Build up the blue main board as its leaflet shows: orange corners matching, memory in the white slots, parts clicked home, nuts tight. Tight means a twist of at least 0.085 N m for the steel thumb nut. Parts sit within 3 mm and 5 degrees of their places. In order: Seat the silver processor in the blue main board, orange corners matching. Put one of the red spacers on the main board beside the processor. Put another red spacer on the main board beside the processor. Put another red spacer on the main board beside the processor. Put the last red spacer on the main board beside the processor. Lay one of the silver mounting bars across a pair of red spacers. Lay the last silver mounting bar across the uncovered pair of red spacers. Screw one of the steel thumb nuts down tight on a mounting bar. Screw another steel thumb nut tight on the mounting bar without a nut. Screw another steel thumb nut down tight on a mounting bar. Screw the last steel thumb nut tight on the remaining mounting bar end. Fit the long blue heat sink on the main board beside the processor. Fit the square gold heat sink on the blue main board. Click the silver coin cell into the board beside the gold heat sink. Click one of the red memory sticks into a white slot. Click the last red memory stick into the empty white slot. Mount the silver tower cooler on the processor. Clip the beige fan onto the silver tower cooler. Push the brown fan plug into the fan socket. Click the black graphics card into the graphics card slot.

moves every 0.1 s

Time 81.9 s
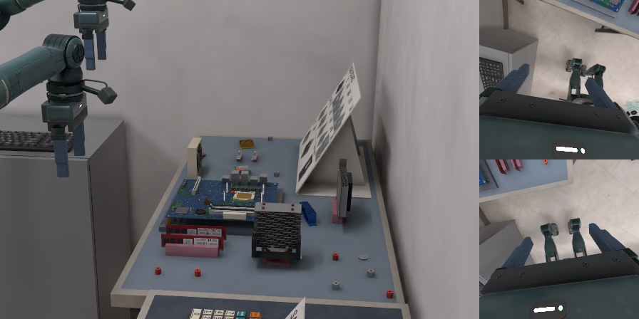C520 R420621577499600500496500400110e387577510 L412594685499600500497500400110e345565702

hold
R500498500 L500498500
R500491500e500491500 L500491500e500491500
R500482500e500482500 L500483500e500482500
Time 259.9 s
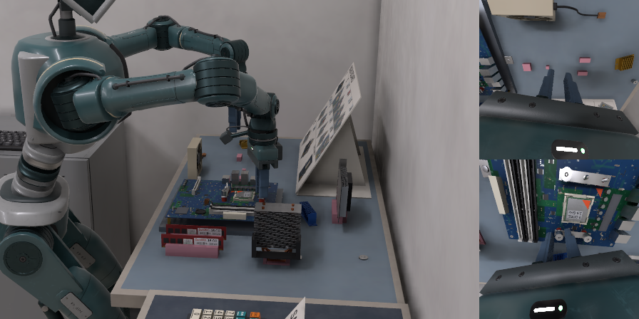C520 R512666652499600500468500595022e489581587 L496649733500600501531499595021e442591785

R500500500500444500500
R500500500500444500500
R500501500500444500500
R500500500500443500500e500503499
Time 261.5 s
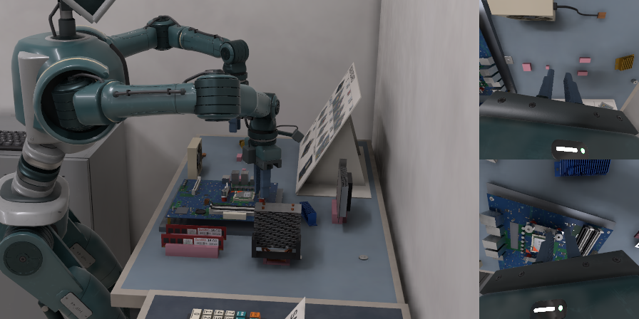C520 R512666652499600500549501413022e489588584 L496649733500600501531499595021e442591785

R500500500500443500500e500501500
R500500500500456500500
R500500500500478500500
hold
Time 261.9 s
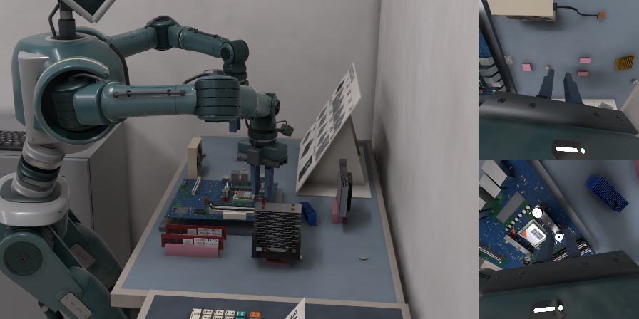C520 R512666652499600500585501448022e489588584 L496649733500600501531499595021e442591785

hold
hold
R500500500500500499486
hold
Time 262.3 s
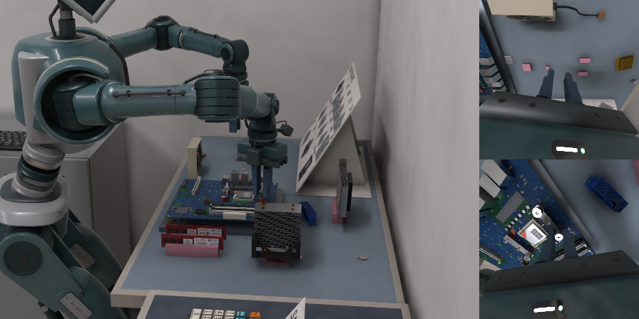C520 R512666652499600500585501448014e489588584 L496649733500600501531499595021e442591785

R500500500500500500500
hold
R500500500500513500500
R500500500500535500495
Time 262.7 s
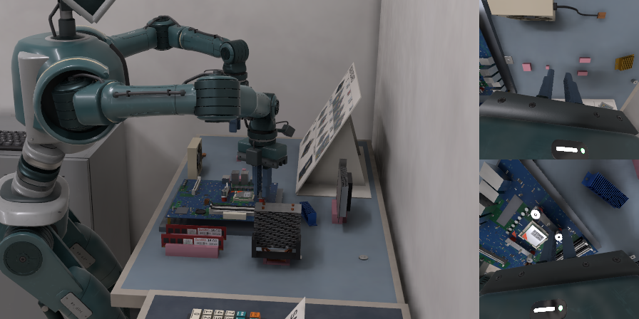C520 R512666652499600500577501436013e489588584 L496649733500600501531499595021e442591785

R500500500500550500500
R501500500500555500500e500495502
R501500500500557500500
R501500500500557500500
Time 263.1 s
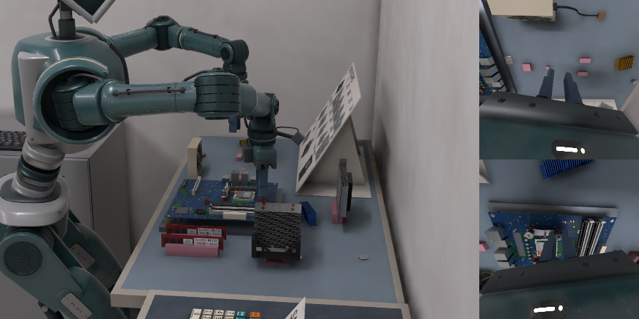C520 R512666652499600500507500400013e489587585 L496649733500600501531499595021e442591785

R501500500500556500500
R501500500500556500500e500495502
R501500500500557500500
R501500499500557500500
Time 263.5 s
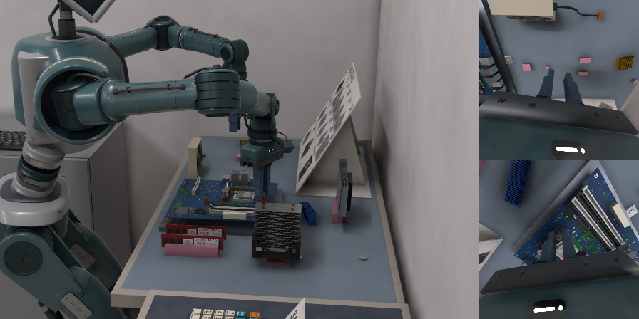C520 R512666652499600500431499428013e489586586 L496649733500600501531499595021e442591785

R501500499500557500500
R500499499500556500500e500494503
R500499499500556500500
R500499499500557500500
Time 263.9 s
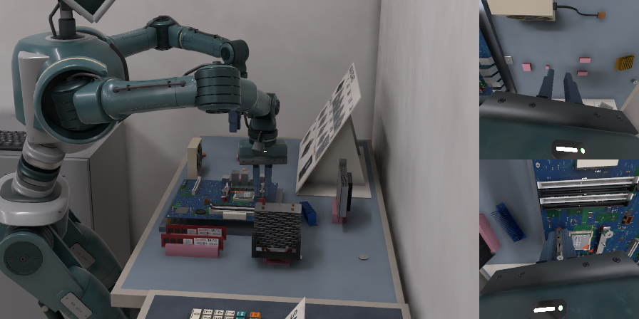C520 R512666652499600500400499502013e489584586 L496649733500600501531499595021e442591785

R500499499500556500500
R500499499500556500500e499492502
R500499499500557500500
R500499499499557500500
